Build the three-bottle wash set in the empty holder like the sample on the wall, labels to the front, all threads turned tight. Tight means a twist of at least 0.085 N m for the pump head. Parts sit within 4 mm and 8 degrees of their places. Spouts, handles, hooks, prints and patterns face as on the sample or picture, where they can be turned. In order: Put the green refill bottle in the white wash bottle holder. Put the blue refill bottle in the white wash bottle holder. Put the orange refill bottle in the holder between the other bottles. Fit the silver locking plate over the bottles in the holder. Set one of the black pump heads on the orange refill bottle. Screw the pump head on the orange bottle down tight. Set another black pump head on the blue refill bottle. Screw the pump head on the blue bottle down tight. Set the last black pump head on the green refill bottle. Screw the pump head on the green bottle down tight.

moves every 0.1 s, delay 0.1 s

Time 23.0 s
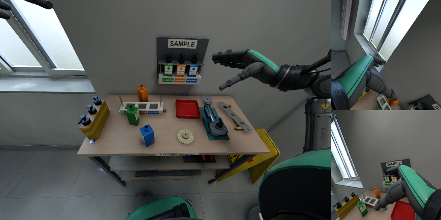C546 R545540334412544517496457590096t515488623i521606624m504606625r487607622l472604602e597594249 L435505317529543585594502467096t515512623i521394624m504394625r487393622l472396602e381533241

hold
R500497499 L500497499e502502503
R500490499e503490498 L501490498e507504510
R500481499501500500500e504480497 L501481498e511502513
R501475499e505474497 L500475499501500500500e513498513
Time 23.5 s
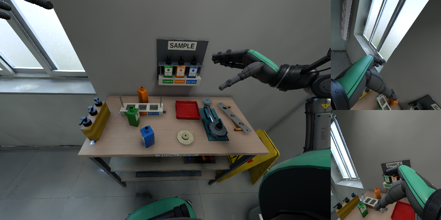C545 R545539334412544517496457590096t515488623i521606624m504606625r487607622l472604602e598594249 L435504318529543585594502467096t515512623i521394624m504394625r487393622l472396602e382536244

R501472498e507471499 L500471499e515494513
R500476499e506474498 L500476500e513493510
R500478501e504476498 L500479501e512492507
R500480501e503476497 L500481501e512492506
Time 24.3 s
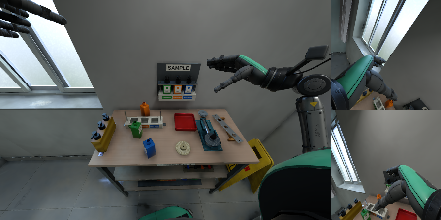C542 R542540341412543517496457590096t515488623i521606624m504606625r487607622l472604602e599593255 L433505325529542586594502467096t515512623i521394624m504394625r487393622l472396602e391551258

Re500486493 L499495502e517507506
Le511508505
hold
hold
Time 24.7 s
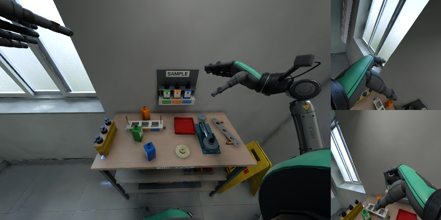C541 R542543343412544517496458591096t515488623i521606624m504606625r487607622l472604602e599593254 L432508327529543585594501467096t515512623i521394624m504394625r487393622l472396602e397558262

hold
R500498500 L503507501499500501500t500498501i500502501m500502500r500502500l500501501
L505517502498500501500t500493501i500507501m500508500r500508500l500505503
L507527504496499502500t500489501i500511501m500512500r500512500l500508504
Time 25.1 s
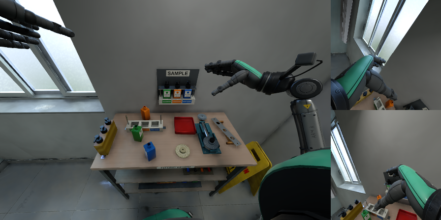C541 R542543343412544517496458590096t515488623i521606624m504606625r487607622l472604602e599593254 L433510327529544585594502467096t515511623i521396625m504395625r487395622l472396603e397559262

L509535506495498502500t500488500i500513500m500512500r500512500l500508504
L511544507493498502500t500488500i500511500m500512500r500512500l501508504
L512549508492498502500t500494501i500502500m500502500r500506500l501506503e501518490
L513551508492498502500t501479499i500510500m500507499r500505500l501506502e501516490
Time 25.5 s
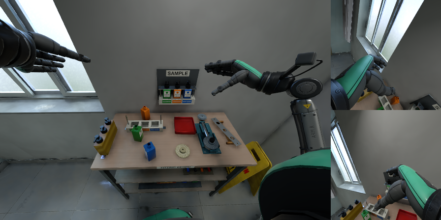C541 R542543343412544517496458590096t515488623i521606624m504606625r487607622l472604602e599593254 L437527329525552582595502469070t515496624i521411625m504410625r488410622l472407608e398565259

L513551508492498502500t500498500i500503500m500503500r500502500l500502501
L513551508492499503500t500487499i500508500m500505500l500501500
L513551509492499503500t499508500i500498500m500500501
L513551509492498502500e507514495
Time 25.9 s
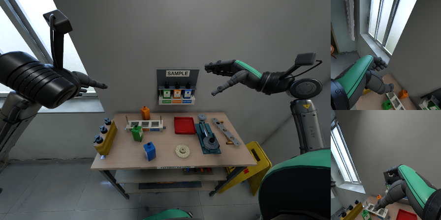C541 R542543343412544517496458590096t515488623i521606624m504606625r487607622l472604602e599593254 L442549333521562576596502471054t515485624i521417626m504414625r488413622l473411609e399573256

L512551508492498502500m500499500e507513496
L512551508492498502500e508513497
L513552508492498502500i500499500e511514498
L513551508492498502500e512512499
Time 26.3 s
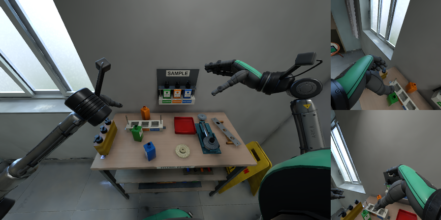C541 R542543343412544517496458590096t515488623i521606624m504606625r487607622l472604602e599593255 L447571336517570569597502474063t515492624i521414626m504414625r488413622l473411609e402579254

L513551508492498501500e513512499
L512551508492498501500e514512500
L512551508492498502500e516512501
L511546508493498502500e515510502
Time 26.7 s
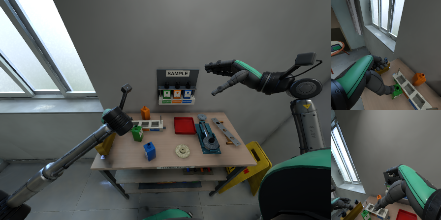C541 R542543343412544517496458590096t515488623i521606624m504606625r487607622l472604602e599593254 L452593340513578561597501477064t515493624i521414626m504414625r488413622l473411609e408584254

L510540506494499501500e514508502
L507531505495499500500e511506502
L505522503496499500500
L503511501
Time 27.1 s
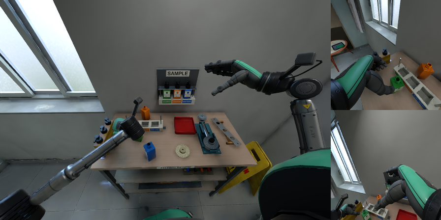C541 R542543343412544517496458590096t515488623i521606624m504606625r487607622l472604602e599593254 L456609342511583554598500479064t515493624i521414626m504414625r488413622l473411609e414588254

hold
L500500500
hold
L500501501
L502506504
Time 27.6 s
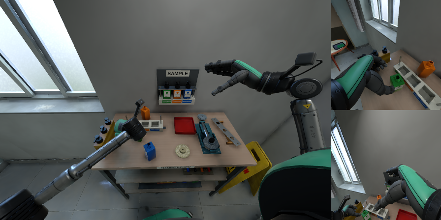C541 R542543343412544517496458590096t515488623i521606624m504606625r487607622l472604602e599593255 L456611342511584553598500479064t515493624i521414626m504414625r488413622l473411609e415588255

L504512508
L505518512
L505522515
L505523515
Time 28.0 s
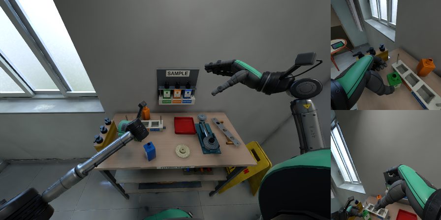C541 R542543343412544517496458590096t515488623i521606624m504606625r487607622l472604602e599593255 L458617346511584553598500479064t515493624i521414626m504414625r488413622l473411609e418589256

L504522514
L503520512e509499506
L502516510
L500508506
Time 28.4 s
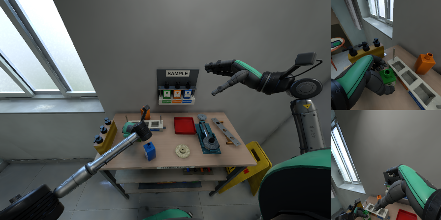C541 R542543343412544517496458590096t515488623i521606624m504606625r487607622l472604602e599593254 L460626352511584553598500479064t515493624i521414626m504414625r488413622l473411609e423590258

L500503502
hold
hold
Lt500498500i500502500m500503500r500503500l500504500
Lt500492500i500508500m500508500r500508500l500510500
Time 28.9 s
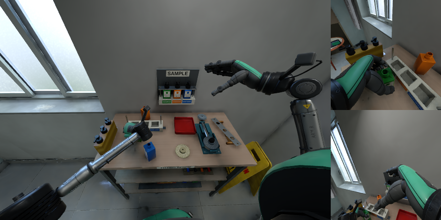C541 R542543343412544517496458590096t515488623i521606624m504606625r487607622l472604602e599593254 L460628353511584553598500479064t515493624i521414626m504414625r488413622l473411609e424590258

Lt500489500i500511500m500512500r500512500l500512500
Lt500494500i500507500m500507500r500506500l500504500
Lt501495500i500502500m500501500r500505500l500503500
Lt501500500i500502500m500502500l500502500
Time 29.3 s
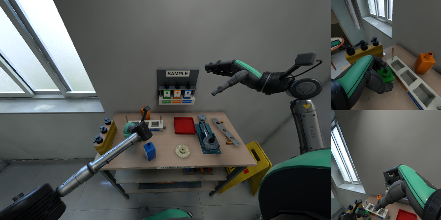C541 R542543343412544517496458590096t515488623i521606624m504606625r487607622l472604602e599593254 L460628353511584553598500479045t515484625i521424626m504424625r488423622l473422609e424590258

Lt500496500i500503500m500503500r500503500
Lm500501500r500505500l500504500
Lt500489498i500505499m500501499
Lt501483497i500508499m500503499r500502499
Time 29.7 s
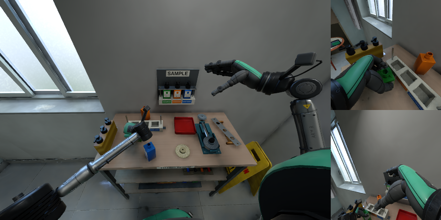C541 R542543343412544517496458590096t515488623i521606624m504606625r487607622l472604602e599593254 L460628353511584553598500479044t515483625i521425626m504425625r488426622l473426609e424590258

Lt501482496i500508498r500503499
Lt500482496i500511498m500506499l500503500
Lr500503500
hold
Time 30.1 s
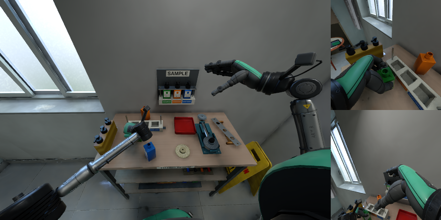C541 R542543343412544517496458590096t515488623i521606624m504606625r487607622l472604602e599593254 L460628353511584553598500479041t516481624i521425625m504425625r487426622l473428609e424590258

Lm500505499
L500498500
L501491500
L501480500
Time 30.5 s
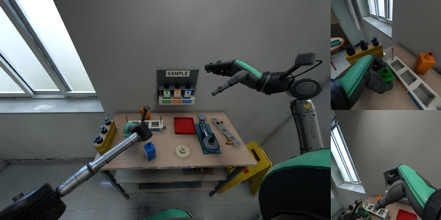C541 R542543343412544517496458590096t515488623i521606624m504606625r487607622l472604602e599593254 L460627353511584553598500479041t516481624i521425625m504426625r487426622l473429609e424590258

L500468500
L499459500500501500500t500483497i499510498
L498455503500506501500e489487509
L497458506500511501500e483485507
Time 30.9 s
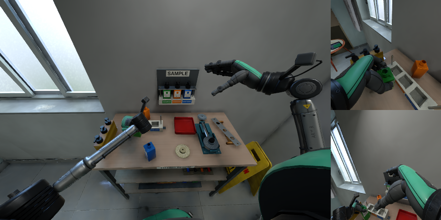C541 R542543343412544517496458590096t515488623i521606624m504606625r487607622l472604602e599593254 L460613353512584553598500478041t516482624i521425625m504426625r487426622l473430609e422588260

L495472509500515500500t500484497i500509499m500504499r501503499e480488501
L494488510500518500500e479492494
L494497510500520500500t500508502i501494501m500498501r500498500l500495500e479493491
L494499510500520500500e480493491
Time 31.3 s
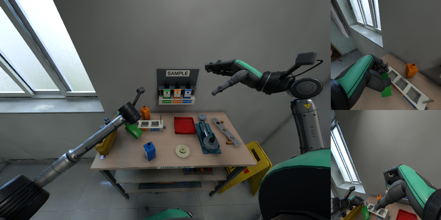C541 R542543343412544517496457590096t515488623i521606624m504606625r487607622l472604602e599593255 L458604357523584549590501456020t516467622i520434624m504429624r488429621l473429609e415582261

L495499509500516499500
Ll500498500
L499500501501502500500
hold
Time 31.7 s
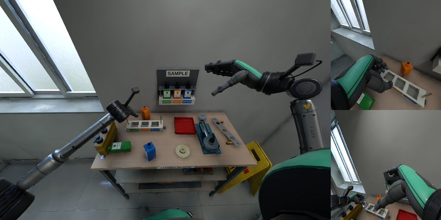C541 R542543343412544517496458590096t515488623i521606624m504606625r487607622l472604602e600593254 L457604360532584544580500441037t515479625i521426625m504427625r488426621l473424609e409580258

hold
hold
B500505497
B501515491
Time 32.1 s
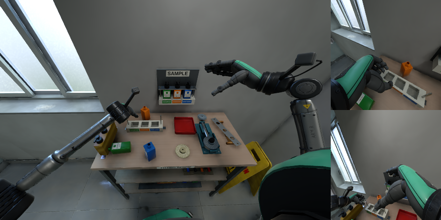C541 R542543343412544517496458590096t515488623i521606624m504606625r487607622l472604602e599593255 L457604360531584544580501440038t515479625i521426625m504427625r488426621l473424609e409581258

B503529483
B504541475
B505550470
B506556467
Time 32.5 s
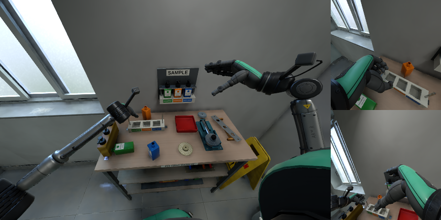C541 R542543343411543517496458590096t515488623i521606624m504606625r487607622l472604602e601593256 L457604359531584544580501441038t515479625i521426625m504427625r488426621l473424609e410581257

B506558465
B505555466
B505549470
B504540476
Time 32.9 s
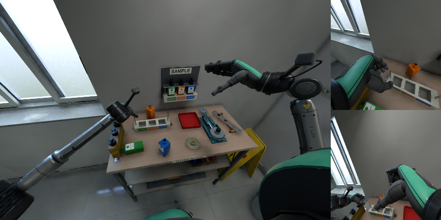C541 R542543343412544517496457590096t515488623i521606624m504606625r487607622l472604602e602593256 L457604360532584544580501441038t515479625i521426625m504427625r488426621l473424609e412581258

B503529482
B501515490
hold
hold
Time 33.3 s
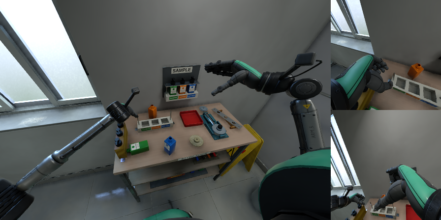C541 R542543343412544517496457590096t515488623i521606624m504606625r487607622l472604602e601593255 L457604360532584544580501441038t515479625i521426625m504427625r488426621l473424609e410581258

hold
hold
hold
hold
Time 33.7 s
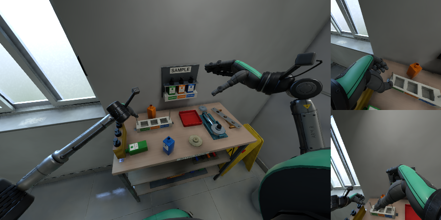C541 R542543343412544517496458590096t515488623i521606624m504606625r487607622l472604602e599593254 L457604360531584544580501441038t515479625i521426625m504427625r488426621l473424609e408581258

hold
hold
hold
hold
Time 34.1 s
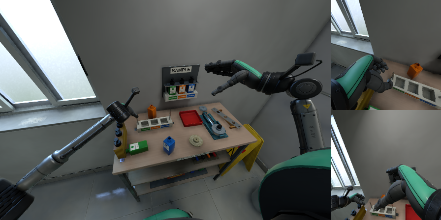C541 R542543343412544517496458590096t515488623i521606624m504606625r487607622l472604602e599593254 L457604360531584544580501441038t515479625i521426625m504427625r488426621l473424609e409581258

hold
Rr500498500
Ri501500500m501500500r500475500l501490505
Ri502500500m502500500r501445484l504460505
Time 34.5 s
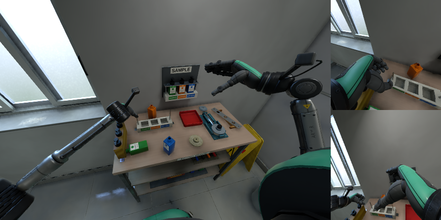C541 R542543343412544517496458590096t515488623i521606624m504606625r487605622l472604602e600593254 L457604360531584544580501441038t515479625i521426625m504427625r488426621l473424609e409581258

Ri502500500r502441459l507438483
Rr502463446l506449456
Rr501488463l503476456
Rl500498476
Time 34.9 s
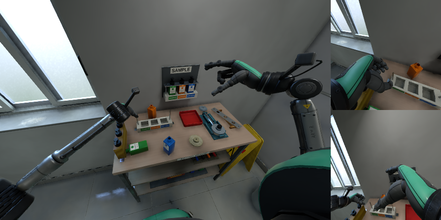C541 R542543343412544517496458590096t515488623i523606624m506606625r489540574l479538576e599593254 L457604360531584544580501441038t515479625i521426625m504427625r488426621l473424609e409581258

Rr501500496l500501492
Rl500501497 L499499499t500503500i500498500m500497500r500497500l500498500
Rl501500498 L493498494t500509500i500492500m500492500r500492500l500494500
Rl501500498 L485497488t500513500i500488500m500488500r500487500l500490500
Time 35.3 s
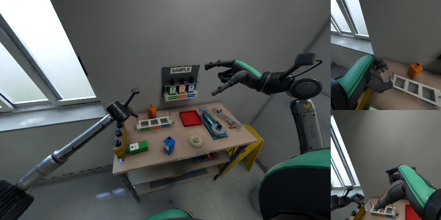C541 R542543343412544517496458590096t515488623i523606624m506606625r490540566l478539561e599593254 L457604359531584544580501440041t515481625i521425625m504425626r488425621l473423609e409581258

L477496482m500490500
Rl500500499 L471494477
L464493471500501499500e468492467
L460492468e465488462
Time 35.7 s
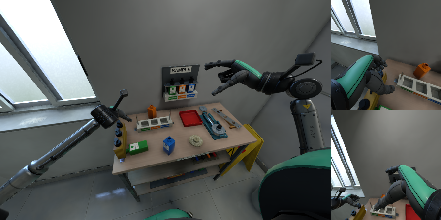C541 R542543343412544517496458590096t515488623i523606624m506606625r491540566l479539559e599593254 L446602351532584544580501440063t515492625i521414625m504414626r487413622l472414609e401580250

L459491467e466484459
L459492467e468481457
L459491467501500500500e470475454
L459492467
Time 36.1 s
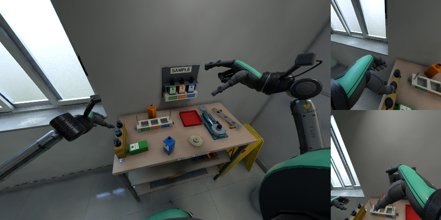C541 R542543343412544517496458590096t515488623i523606624m506606625r491540566l479539559e599593254 L429598337532584544580501440064t515493625i521414625m504414626r487413621l473414609e387574233

L459491467500501499500
L459492467500501499500
L459492467
L459491467
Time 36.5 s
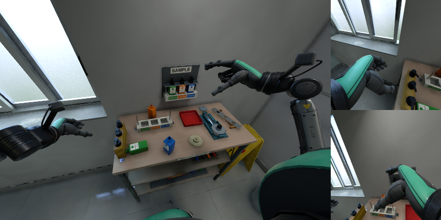C541 R542543343412544517496457590096t515488623i523606624m506606625r491540566l479539559e599593255 L412595323534583545579500439064t515493625i521414625m504414626r487413621l473414609e377559213

L459491467500501500500
L458491467
L458491467e514434468
L459491467500500499500
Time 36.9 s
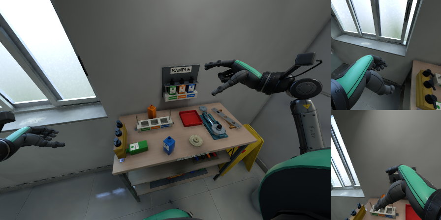C541 R542543343412544517496457590096t515488623i523606624m506606625r491540566l479539559e599593255 L395592309534583544579500439064t515493625i521414625m504414626r487413621l473414609e376531195

L463492470501500499500
L468493474
L475495481
L483497487
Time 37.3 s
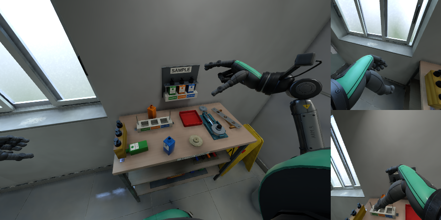C541 R542543343412544517496458590096t515488623i523606624m506606625r491540566l479539559e599593255 L381589297535582545579500439064t515493625i521414625m504414626r487413621l473414609e384511186

L491498493
hold
L500500500
hold
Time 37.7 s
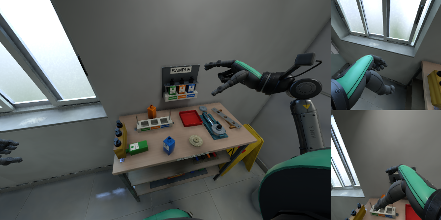C541 R542543343412544517496458590096t515488623i523606624m506606625r491540566l479539559e599593254 L377588294535582545579500439064t515493625i521414625m504414626r487413621l473414609e386507185

hold
R499499500500500501500
R497497501500500503500
R495495502500499506500
R492493503499499509500e497502502
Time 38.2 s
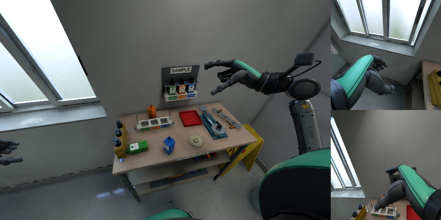C541 R541542343410541517497457590096t515488623i523606624m506606625r491540566l479539559e599593255 L377588294535582545579500439064t515493625i521414625m504414626r487413621l473414609e386507185

R489491504498499513500e497502502
R487487505498499516500e495504503
R486485506498498519500e492505504
R486483506497497522500e491506505
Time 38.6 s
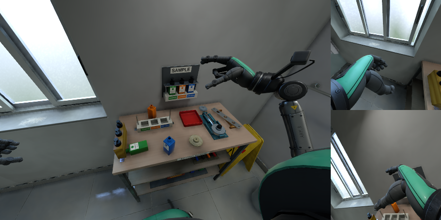C541 R536537345404523514504460591096t515488623i523606624m506606625r491540566l479539559e597594256 L377588294535582545579500439064t515493625i521414625m504414626r487413621l473414609e386507185

R486481506496497525500e490507505
R486480507495497528500e488507505
R486479508494496530500e487507506
R488479508492495533500e485507507
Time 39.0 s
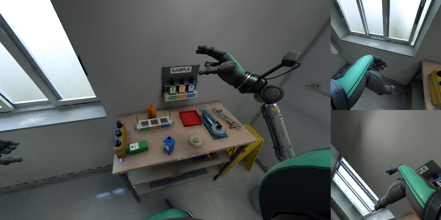C541 R530527348401487509513469594096t515488623i523606624m506606625r491540566l479539559e593597258 L377588294535582545579500439064t515493625i521414625m504414626r487413621l473414609e386507185

R490480509490494535500e484508508
R493483510489494537500e484508508
R494487511488493538500e483507508
R495491512487492540500e481507509
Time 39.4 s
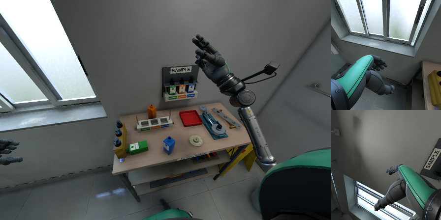C541 R527518352420440506515490598096t515488623i523606624m506606625r491540566l479539559e587600261 L377588294535582545579500439064t515493625i521414625m504414626r487413621l473414609e386506185

R495497514485492541500e480506510
R495505515483492542500e480505510
R492512514482491542500e481504510
R489520512482491542500e479503510
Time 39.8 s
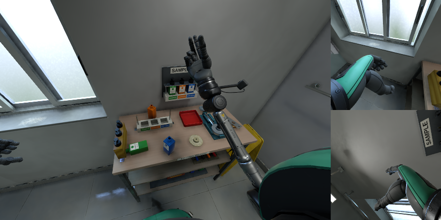C541 R526517358466407517500518598096t515488623i523606624m506606625r491540566l479539559e578603265 L377588294535582545579500439064t515493625i521414625m504414626r487413621l473414609e386507185

R485529511480491542500e478503511
R479536508478491542500e477502512
R471544506476490544500e475501514
R462552503474487548500e473499516
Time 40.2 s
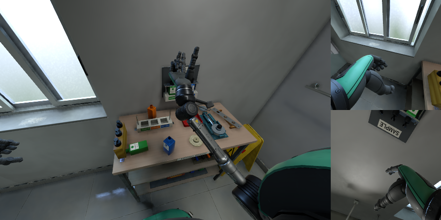C541 R520530363520412544469537588096t515488623i523606624m506606625r491540566l479539559e569604270 L377588294535582545579500439064t515493625i521414625m504414626r487413621l473414609e386507185

R453557500472486551500e474496519
R448557497472486550500e475493521
R448552495474488547500e478491521
R450547493476490544500e481490520
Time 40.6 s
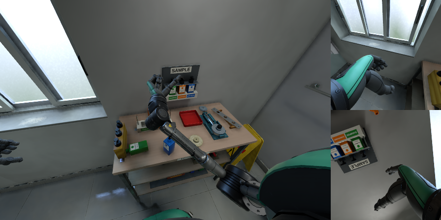C541 R501556364554466577429530564096t515488623i523606624m506606625r491540566l479539559e558603277 L377588294535582545579500439064t515493625i521414625m504414626r487413621l473414609e387507185

R452542490476493542500e483489519
R454538487476496539500e484488519
R456534485477498536500e486487518
R460531483477501533500e487487517
